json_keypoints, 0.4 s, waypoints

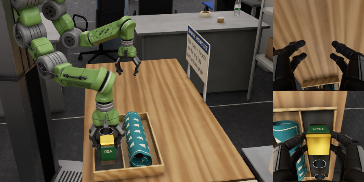R 427 -438 108, -1 1 -100, -96 -27 1, 50, tips 18 -33 146, 18 34 146, -18 33 146, -18 -33 146. L 394 175 126, 0 0 -100, 100 0 0, 63, tips 18 39 147, 18 -40 147, -18 -40 147, -18 40 147. Base. Camera 692 -1367 806, -15 88 -45, 99 15 -2
{"right": {"points": [427.4, -439.0, 227.8, 460.3, -428.4, 107.6, 392.7, -447.7, 108.0], "thumb": [18.3, -32.7, 146.1], "index": [18.4, 33.6, 146.2], "middle": [-18.4, 33.2, 146.2], "ring": [-18.4, -33.1, 146.2]}, "left": {"points": [393.6, 174.0, 245.9, 435.2, 174.5, 125.9, 351.9, 174.6, 125.9], "thumb": [18.3, 39.4, 146.5], "index": [18.4, -39.8, 146.6], "middle": [-18.4, -39.7, 146.5], "ring": [-18.4, 39.8, 146.5]}, "base": [0.0, 0.0, 0.000]}

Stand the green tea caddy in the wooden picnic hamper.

{"right": {"points": [427.0, -437.2, 223.3, 453.1, -429.2, 103.2, 399.9, -444.4, 103.4], "thumb": [18.3, -17.0, 141.7], "index": [18.4, 10.0, 140.0], "middle": [-18.4, 9.6, 139.9], "ring": [-18.4, -9.5, 139.7]}, "left": {"points": [393.4, 174.3, 245.9, 434.8, 174.7, 125.8, 351.8, 174.7, 125.9], "thumb": [18.3, 40.0, 146.8], "index": [18.4, -40.1, 146.3], "middle": [-18.4, -39.3, 146.5], "ring": [-18.4, 39.7, 146.6]}, "base": [0.1, -0.1, 0.000]}
